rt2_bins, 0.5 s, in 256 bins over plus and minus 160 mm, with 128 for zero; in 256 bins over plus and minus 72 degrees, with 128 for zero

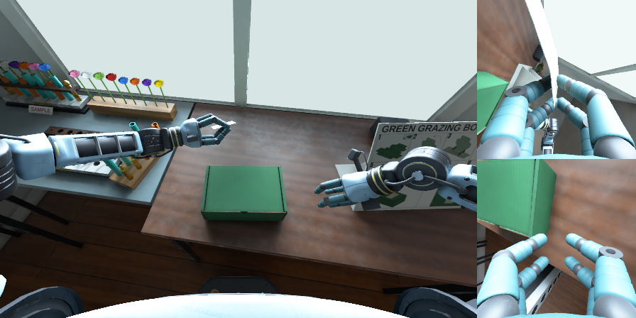R 347 -238 146, 14 44 -89, 17 -89 -41, 24, tips 19 -20 131, 19 20 131, -19 20 131, -19 -20 131. L 559 48 205, 36 -93 -8, 44 9 89, 0, tips 19 5 130, 19 -5 131, -19 -3 131, -19 7 131. Base. Head 0 54. Camera 123 4 634, 59 0 -81, 0 -100 0

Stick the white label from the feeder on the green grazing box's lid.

0 129 126 127 128 128 128 201 128 128 128 128 128 128 128 128 128 128 128 128 129 126 128 128 128 128 255 128 128 128 128 128 128 128 128 128 128 128 128 127 128 128 128 128
